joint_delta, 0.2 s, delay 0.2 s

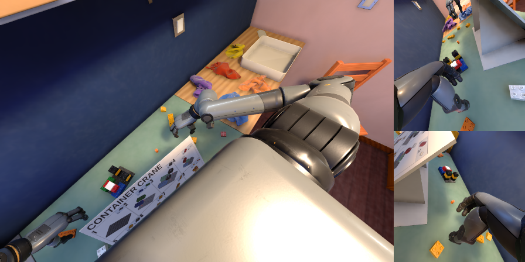R joints -7 76 -30 130 65 -36 -17, 399 -225 137, 2 2 -100, 54 84 2, 55, tips 16 11 124, 27 83 125, 6 83 125, -13 40 66. L joints -12 82 -25 119 97 -35 -55, 373 323 94, 0 0 -100, -44 90 0, 50, tips 17 -13 124, 27 -80 125, 6 -80 124, -13 -40 66. Torso joints 779. Base. Camera 100 -45 737, 38 -34 -86, -66 -75 0

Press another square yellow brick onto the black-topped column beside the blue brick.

R409443514424382570579501t500500500i500500500m500500500r500500499 L500500500499500500500500t500500500i500500500m500500500r500500500 B500500500
